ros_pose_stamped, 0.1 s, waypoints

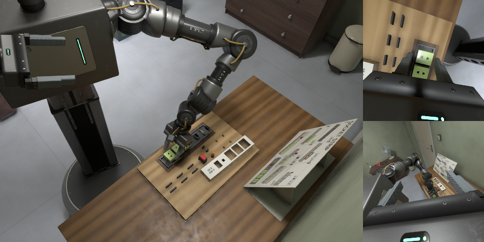R 311 23 692, 7 95 -29, 99 -10 -8, 110. L 321 289 93, 12 -36 -93, -94 -33 1, 54. Camera 862 21 1157, -51 29 -81, 45 89 3
right_pose: {position: {x: 0.3105, y: 0.0225, z: 0.6919}, orientation: {x: -0.611, y: -0.522, z: -0.418, w: 0.424}}
right_gripper: {position: 0.1100}
left_pose: {position: {x: 0.3208, y: 0.2887, z: 0.0929}, orientation: {x: 0.801, y: -0.567, z: 0.154, w: 0.114}}
left_gripper: {position: 0.0538}

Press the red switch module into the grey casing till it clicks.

right_pose: {position: {x: 0.3103, y: 0.0227, z: 0.6919}, orientation: {x: -0.611, y: -0.522, z: -0.418, w: 0.424}}
left_pose: {position: {x: 0.3269, y: 0.3005, z: 0.0977}, orientation: {x: 0.835, y: -0.516, z: 0.160, w: 0.105}}
left_gripper: {position: 0.0358}
